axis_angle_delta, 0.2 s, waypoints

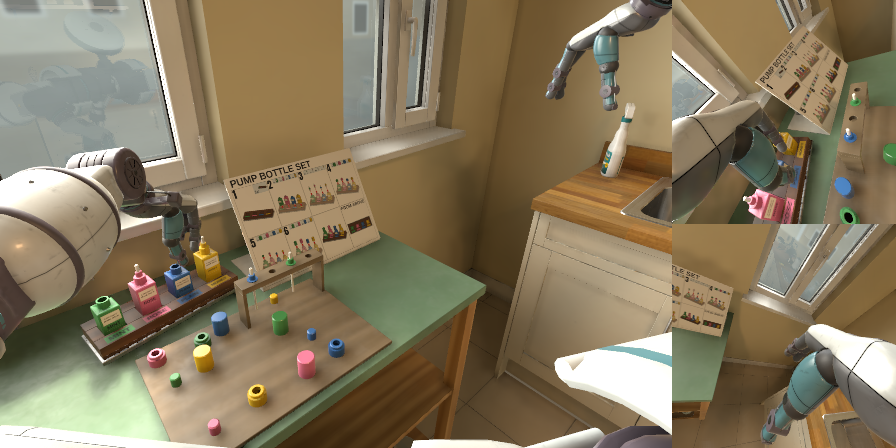R 706 -281 1319, 0 0 -100, 100 0 0, 119, tips 21 -14 152, 30 130 154, 6 130 155. L 776 544 1042, 7 -3 -100, -94 35 -7, 15, tips 21 -33 153, 23 -83 155, 9 -54 92. Base. Camera 36 400 1455, 86 -21 -46, -24 -97 -2

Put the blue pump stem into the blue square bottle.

right position: 0.0 0.0 0.0
left position: -1.4 -5.0 0.0; rotation: 0.22 0.42 0.88 0.6; gripper: 1.5; thumb: 0.0 0.1 0.0; index: 0.0 0.0 0.0; middle: -0.1 0.0 0.0
base: 0.0 0.0 0.0
